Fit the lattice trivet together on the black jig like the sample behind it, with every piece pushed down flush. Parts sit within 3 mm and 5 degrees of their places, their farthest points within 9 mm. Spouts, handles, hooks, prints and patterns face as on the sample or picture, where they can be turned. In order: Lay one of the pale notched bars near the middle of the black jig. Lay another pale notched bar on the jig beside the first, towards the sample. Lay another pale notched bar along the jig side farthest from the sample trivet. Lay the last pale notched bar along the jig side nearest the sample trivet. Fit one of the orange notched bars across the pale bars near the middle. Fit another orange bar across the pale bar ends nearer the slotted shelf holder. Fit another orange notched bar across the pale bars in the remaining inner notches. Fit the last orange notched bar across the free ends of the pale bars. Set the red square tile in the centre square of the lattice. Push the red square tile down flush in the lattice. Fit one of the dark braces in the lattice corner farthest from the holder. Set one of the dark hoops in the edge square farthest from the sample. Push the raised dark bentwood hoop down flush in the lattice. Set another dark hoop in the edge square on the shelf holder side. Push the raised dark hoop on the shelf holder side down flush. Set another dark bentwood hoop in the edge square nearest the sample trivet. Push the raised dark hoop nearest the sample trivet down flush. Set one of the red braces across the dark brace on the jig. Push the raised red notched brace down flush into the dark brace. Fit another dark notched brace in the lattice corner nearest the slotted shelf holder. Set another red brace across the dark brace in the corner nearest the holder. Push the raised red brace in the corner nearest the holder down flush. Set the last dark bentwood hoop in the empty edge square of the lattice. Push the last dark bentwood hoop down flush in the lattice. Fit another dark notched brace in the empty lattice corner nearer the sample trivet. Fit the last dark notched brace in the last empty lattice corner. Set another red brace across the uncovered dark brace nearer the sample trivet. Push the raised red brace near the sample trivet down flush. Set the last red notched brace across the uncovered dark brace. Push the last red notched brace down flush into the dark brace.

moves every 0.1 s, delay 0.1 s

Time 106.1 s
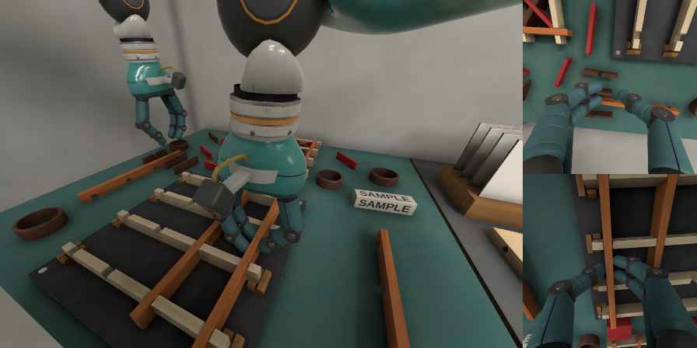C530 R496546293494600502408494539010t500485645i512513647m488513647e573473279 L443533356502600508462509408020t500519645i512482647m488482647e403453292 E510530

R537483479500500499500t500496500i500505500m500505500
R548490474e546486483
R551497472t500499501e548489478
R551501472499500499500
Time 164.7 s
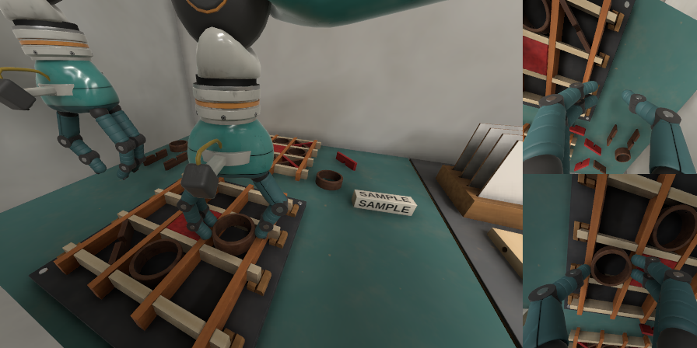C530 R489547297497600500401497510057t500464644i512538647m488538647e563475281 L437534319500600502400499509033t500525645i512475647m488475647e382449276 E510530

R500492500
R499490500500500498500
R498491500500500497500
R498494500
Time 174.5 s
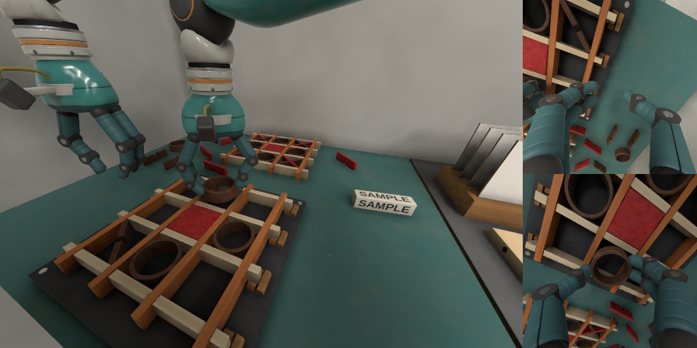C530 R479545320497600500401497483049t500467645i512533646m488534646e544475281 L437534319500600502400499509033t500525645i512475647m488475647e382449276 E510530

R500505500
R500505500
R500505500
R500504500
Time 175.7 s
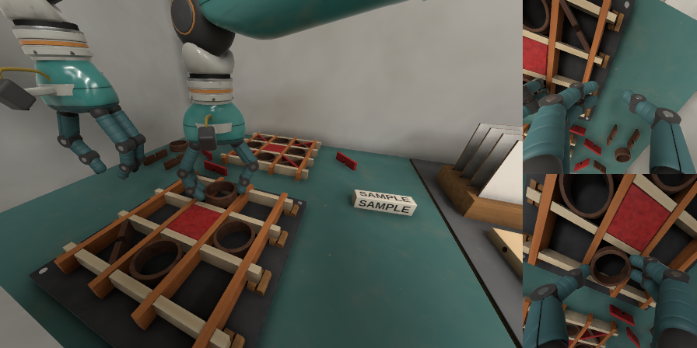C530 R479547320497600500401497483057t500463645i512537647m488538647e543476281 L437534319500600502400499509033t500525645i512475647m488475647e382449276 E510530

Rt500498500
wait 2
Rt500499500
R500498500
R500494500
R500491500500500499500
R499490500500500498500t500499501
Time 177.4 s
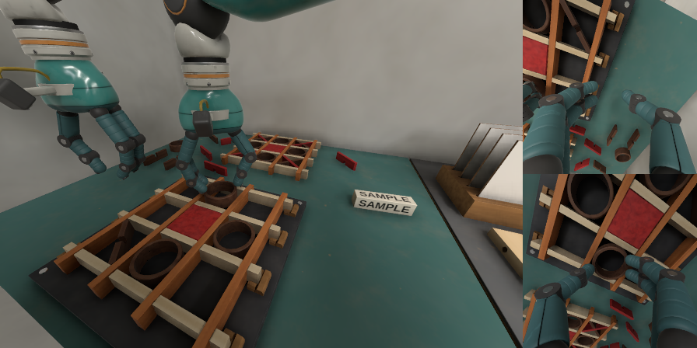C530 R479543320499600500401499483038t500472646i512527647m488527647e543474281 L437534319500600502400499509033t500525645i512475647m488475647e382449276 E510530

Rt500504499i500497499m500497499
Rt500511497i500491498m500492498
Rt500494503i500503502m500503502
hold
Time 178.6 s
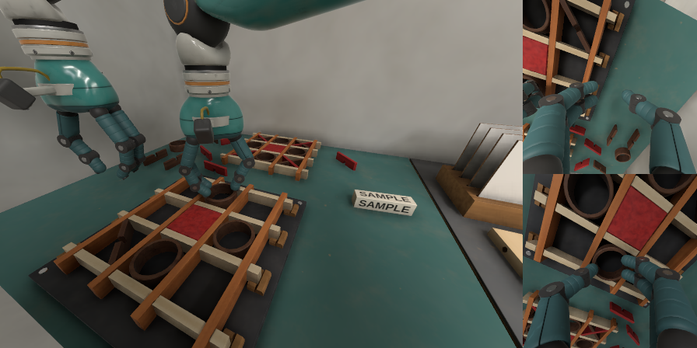C530 R479545320499600500401499483033t500474646i512524647m488524647e542476280 L437534319500600502400499509033t500525645i512475647m488475647e382449276 E510530

R501505500501500499500
R501505500
R500506500
R500506500
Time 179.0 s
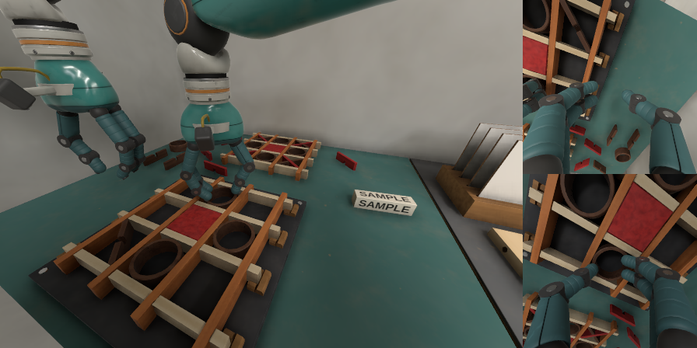C530 R479547320500600501401500483032t500474646i512524646m488524646e542476280 L437534319500600502400499509033t500525645i512475647m488475647e382449276 E510530

hold
Ri500502501
Rm500502501
Ri500503501m500503501
hold
Ri500504501
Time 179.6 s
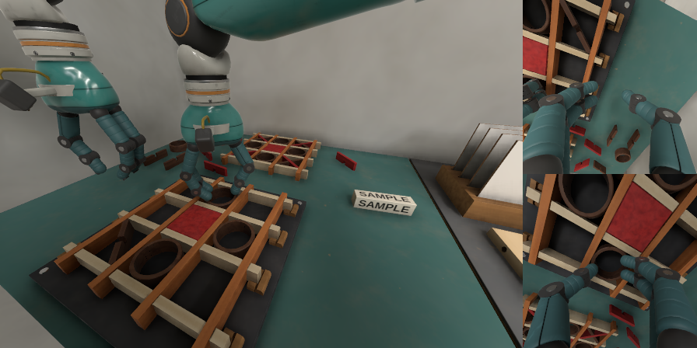C530 R479547320499600501401499483032t500474646i512523646m488523646e542477280 L437534319499600502400499509033t500525645i512475647m488475647e382449276 E510530

R501500500i500504502m500504502 L504499504
R501492500 L512497509
R500485500m500503501e500487501 L522495515
R500481501i500499500m500500499 L531493522
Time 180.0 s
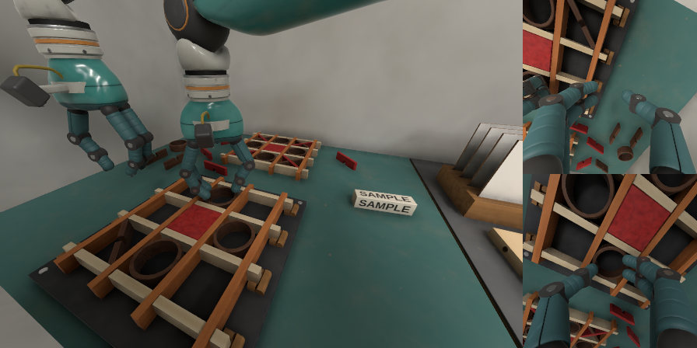C530 R479544320500600501401500483035t500474646i512527648m488527648e542474281 L442533323499600502400499509033t500525645i512475647m488475647e386449280 E510530

R500486500i500498499m500498499 L530496521
L521504514
L512507508e512502509
Le505499503
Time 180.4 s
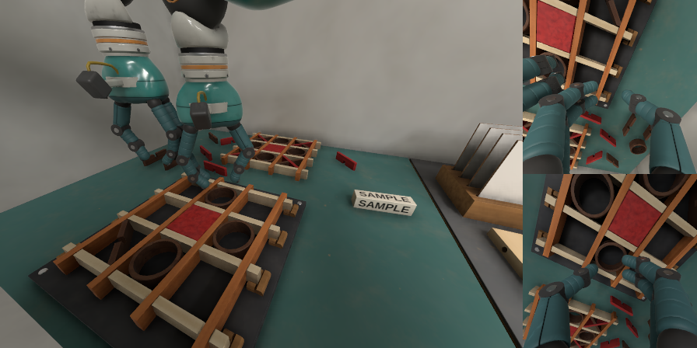C530 R479540320500600501401500483033t500474646i512525647m488525647e543472281 L452534330499600502400499509033t500525645i512475647m488475647e395451287 E510530

hold
hold
hold
hold
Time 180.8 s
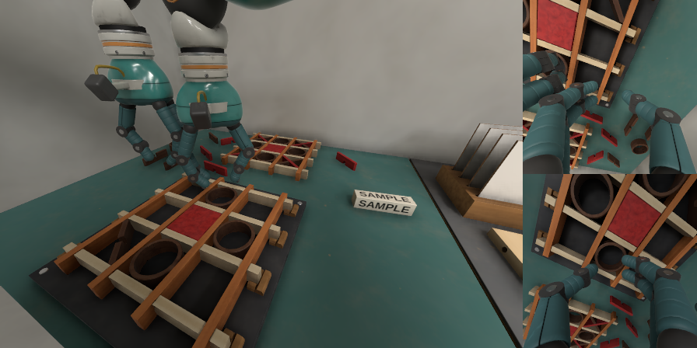C530 R479541320500600501401500483033t500474646i512525647m488525647e542472281 L452534330500600502400499509033t500525645i512475647m488475647e396451287 E510530

B501501500
B509505500
B522511500
B535517500
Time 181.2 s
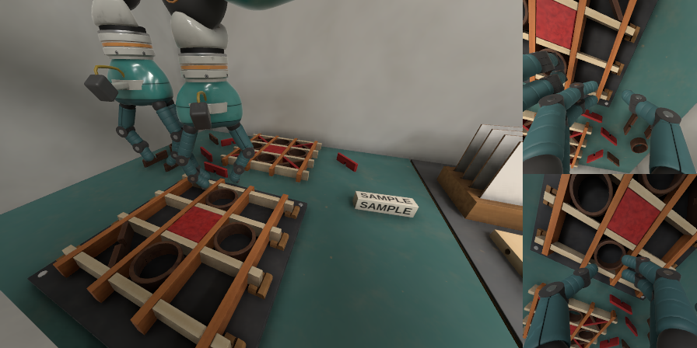C530 R479540320500600501401500483033t500474646i512525647m488525647e542472282 L452533330499600503400499509033t500525645i512475647m488475647e395451288 E510530

B542520501
B540520501
B531516500
B517508500
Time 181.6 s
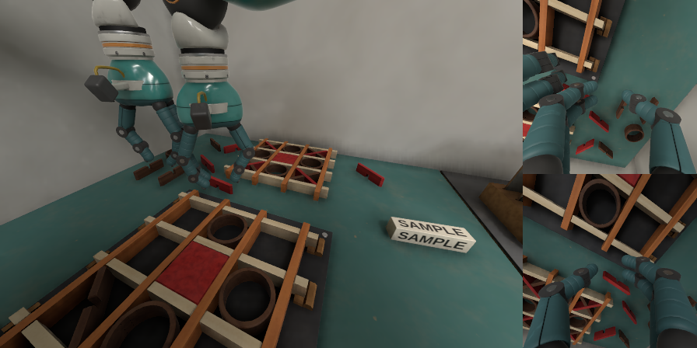C531 R479541320500600500401500483033t500474646i512525647m488525647e543471280 L452534330500600502400500509033t500525645i512475647m488475647e396450286 E510530

hold
hold
hold
hold
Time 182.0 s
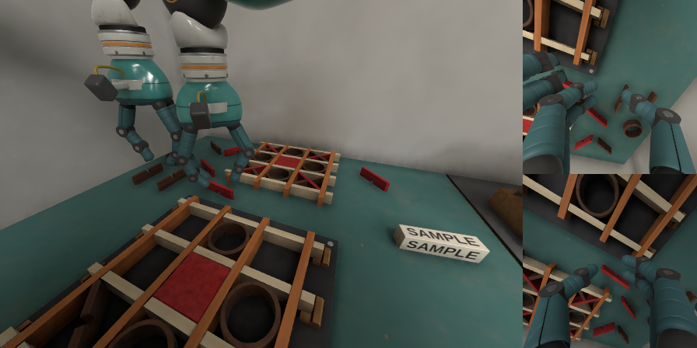C530 R479540320500600501401500483033t500474646i512525647m488525647e542472281 L452533330500600502400499509033t500525645i512475647m488475647e395451288 E510530

hold
hold
hold
hold
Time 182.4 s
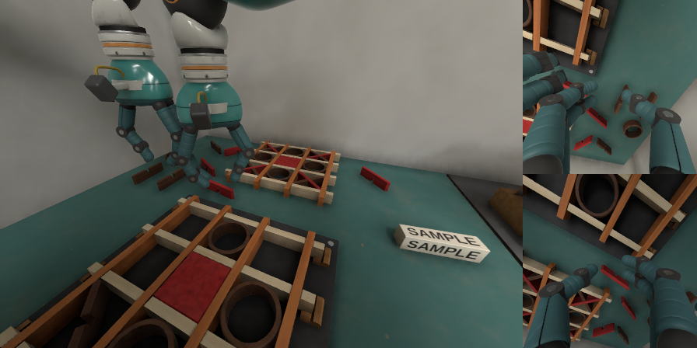C530 R479540320500600501401500483033t500474646i512525647m488525647e542472281 L452534330500600502400499509033t500525645i512475647m488475647e396451287 E510530

hold
R502500501t500501500i500499500m500499500
R511500503t500505500i500495500m500495500
R523500507500499500500
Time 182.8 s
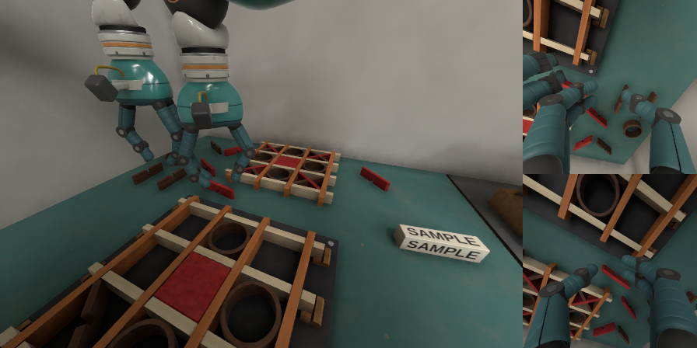C530 R481540321500600501401500483031t500475646i512524647m488524647e544472281 L452534330500600502400499509033t500525645i512475647m488475647e396451287 E510530

R539501511500498501500t500505500i500495500m500495500
R550501515500498501500t500501500i500499500m500499500
R556501517499498501500t500507498i500495499m500495499
R557500517499498501500t500502500i500497500m500497500e540497496
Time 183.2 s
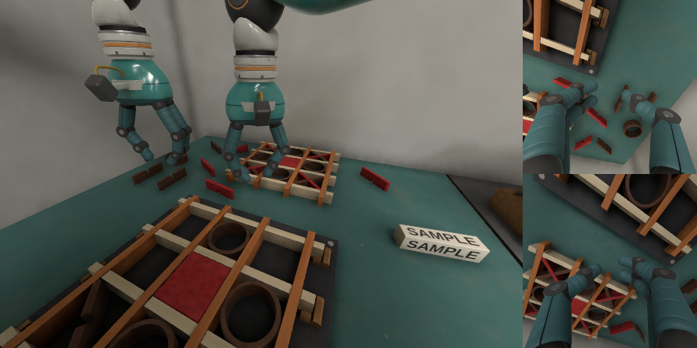C530 R501541327499600501402499480022t500480645i512519647m488520647e561472281 L452534330500600502400499509033t500525645i512475647m488475647e396451287 E510530

R557500516500498501500t500506498i500495499m500495499
R557500517500498501500t500499501i500500501m500499501
R557502516499498501500
R557501517499498500500i500501500m500501500
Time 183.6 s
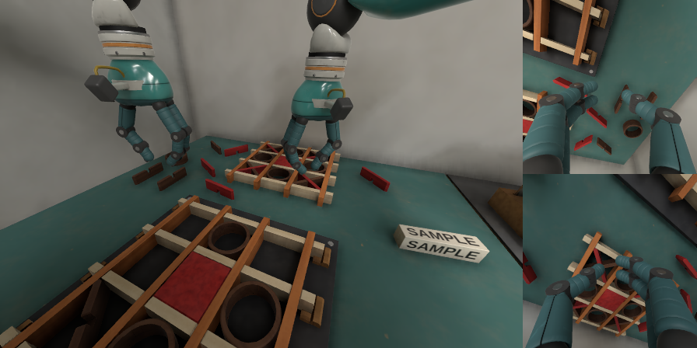C530 R526541335497600500403497477017t500483645i512517647m488517647e576472278 L452534330500600502400499509033t500525645i512475647m488475647e396451287 E510530

R557500517500498500500
R556501516500498501500e519499493
R556502516500498501500e514499495
R552503515500498500500
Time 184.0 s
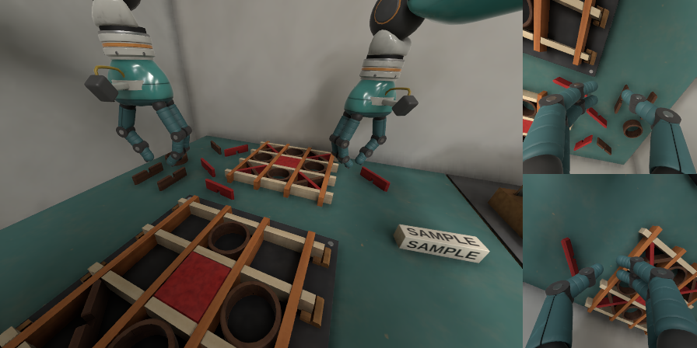C530 R551541343495600499404495474017t500482646i512517646m488517646e585472275 L452534330500600502400499509033t500525645i512475647m488475647e396451287 E510530

R539507511500498500500
R524509507
R510506504
hold
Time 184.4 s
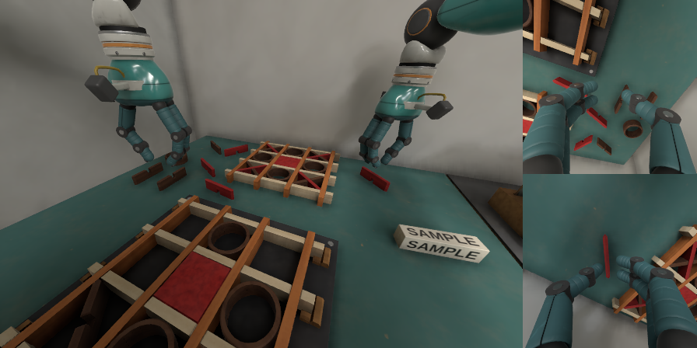C530 R563544346495600499404495472018t500482646i512517646m488517646e585475275 L452534330500600502400499509033t500525645i512475647m488475647e396451287 E510530

R500500500
hold
hold
hold
R500505500
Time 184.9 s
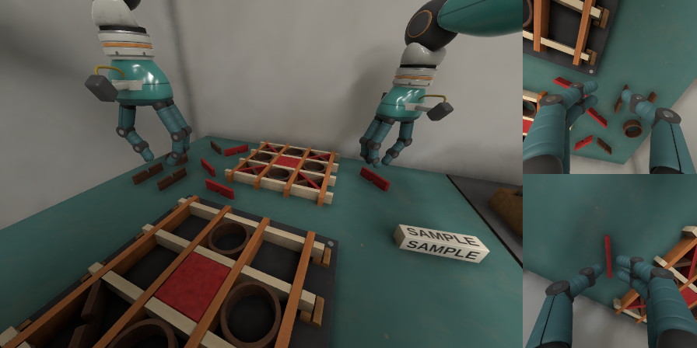C530 R563544346495600499404495472018t500482646i512517646m488517646e585475275 L452534330500600502400499509033t500525645i512475647m488475647e396451287 E510530

R500510500500499500500
R500514499
R500516500
R500515500
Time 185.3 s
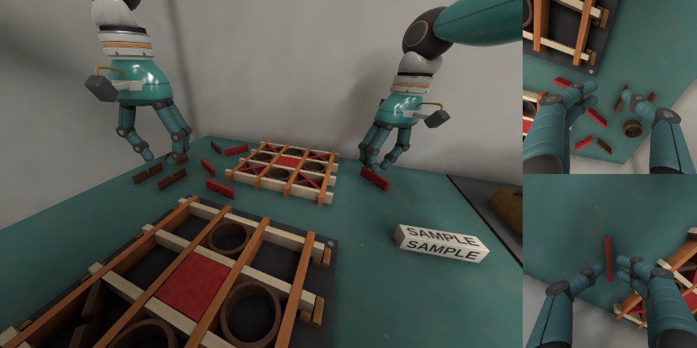C530 R563549346495600499404495471018t500482646i512517646m488517646e584478275 L452534330500600502400499509033t500525645i512475647m488475647e396451287 E510530

R500512500
R500506500
hold
hold
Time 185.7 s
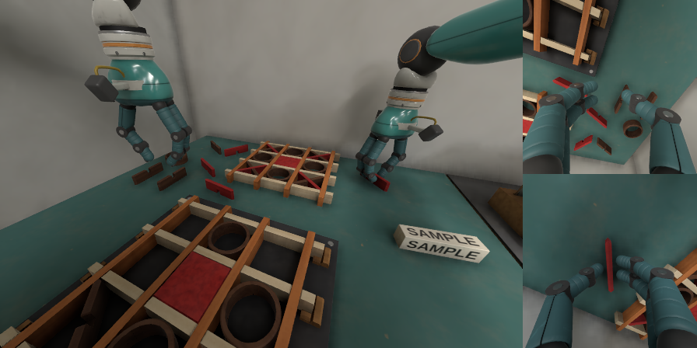C530 R563553346495600499404495471018t500482646i512517646m488517646e584480275 L452534330500600502400499509033t500525645i512475647m488475647e396451287 E510530

Rt500505500i500497501m500497501
Ri500496501m500496501
Rt500505500i500496500m500496500
Rt500505500i500494500m500494500
Rt500505500i500494500m500494500
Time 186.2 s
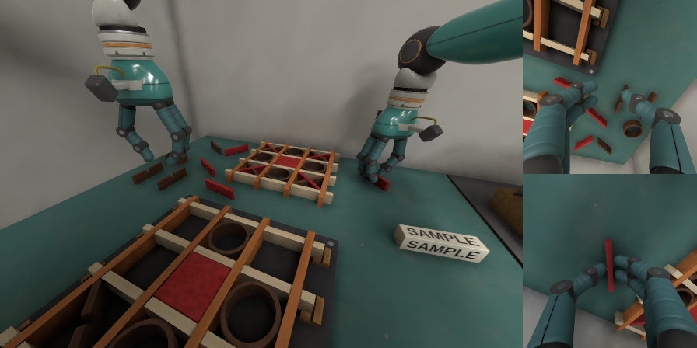C530 R563553346495600499404495472008t500488646i512513647m488513647e584480275 L452534330500600502400499509033t500525645i512475647m488475647e396451287 E510530

Rt500505500i500494500m500494500
Rt500506497i500495498m500495498
Rt500519490i500486493m500486493
Rt500529481i500477487m500477487
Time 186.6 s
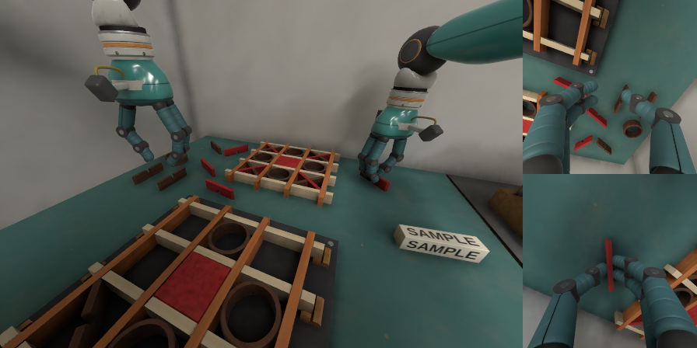C530 R563553346495600499404495472003t500490646i512510647m488510647e584480275 L452534330500600502400499509033t500525645i512475647m488475647e396451287 E510530

Rt500532478i500474485m500474485
hold
Rt500531480
Rt500530480
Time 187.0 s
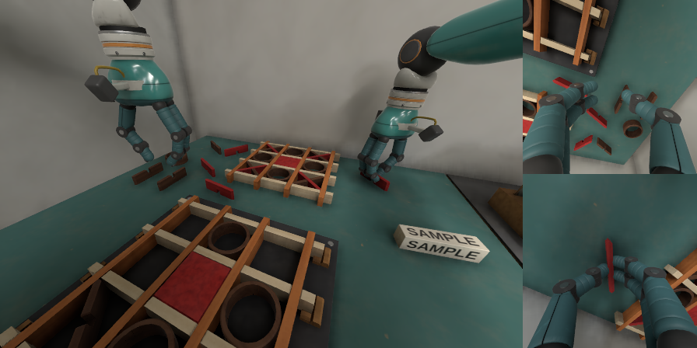C530 R563553346495600499404495472001t500491644i512510647m488510647e584480275 L452534330500600502400499509033t500525645i512475647m488475647e396451287 E510530

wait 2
R500489500
R497477498499501500500
R484473489500507500500
R469477479500514501500e520481493
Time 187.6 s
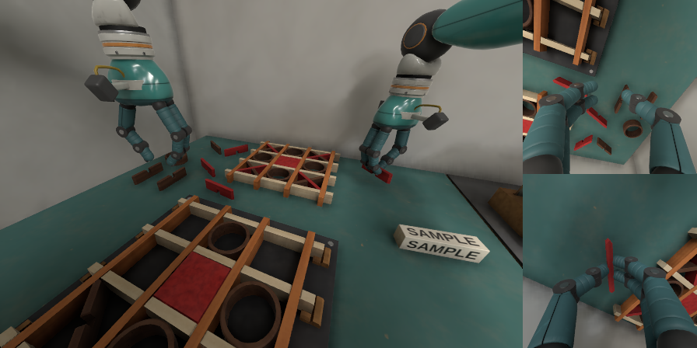C530 R560545344495600499403495476001t500491644i512510647m488510647e587476274 L452534330500600502400499509033t500525645i512475647m488475647e396451287 E510530

R459485471500517501500
R453492467500518501500
R452498466500519501500
R451499467500520501500
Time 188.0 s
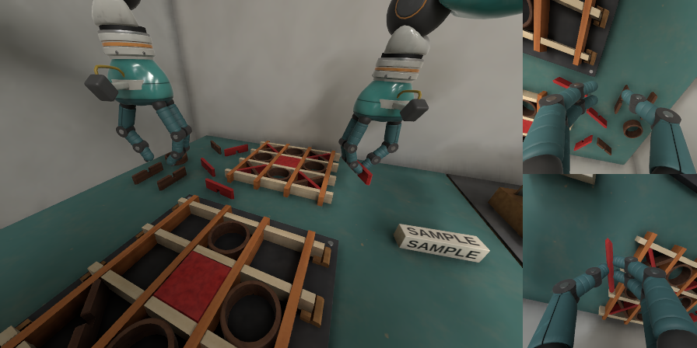C530 R541541330494600502400494502001t500491644i512510647m488510647e592471272 L452534330500600502400499509033t500525645i512475647m488475647e396451287 E510530

R451500467500520501500
R450499466501519501500e488496506
R451500466500519501500e483496508
R451500467500520501500
